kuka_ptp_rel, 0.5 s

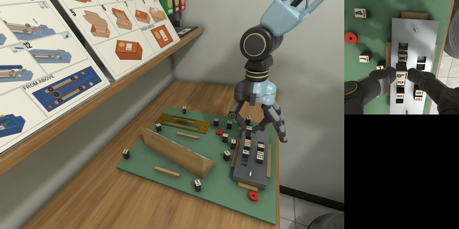R joints -24 44 -26 108 30 38 160, 680 46 108, -4 -1 -100, -100 1 4, 13, tips 0 -19 176, 30 97 175, 0 17 178, -30 100 174. Torso joints 625. Camera 695 590 511, 37 -74 -56, -91 -40 -8

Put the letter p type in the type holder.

PTP_REL {A1 -0.71, A2 0.28, A3 -0.75, A4 0.12, A5 1.03, A6 0.09, A7 -0.70}
GRIP(0.0)
SET_ring({ring_x 0.0, ring_y -1.7, ring_z 0.9})
